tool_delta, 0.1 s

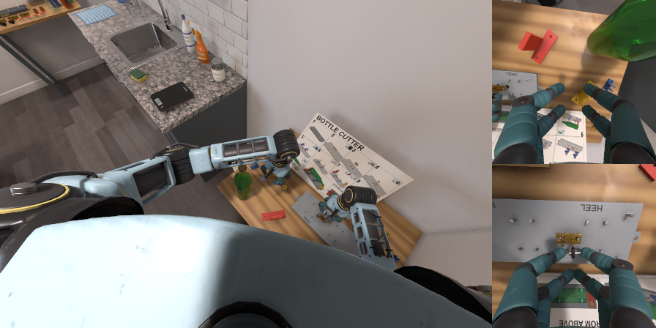R 360 736 140, 0 100 0, -69 0 73, 20, tips 19 -19 131, 19 17 131, -19 6 130, -19 -6 131. L 109 605 251, 0 100 1, -73 -1 68, 26, tips 18 21 131, 19 -21 131, -19 -21 131, -19 20 131. Base. Camera 804, 0 89 45, 100 0 0

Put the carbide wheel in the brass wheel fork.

R501499502500500501485t500506498i500490497m500491496r500509496 L500500500t500500500i500500500m500499500r500500500 B500500500
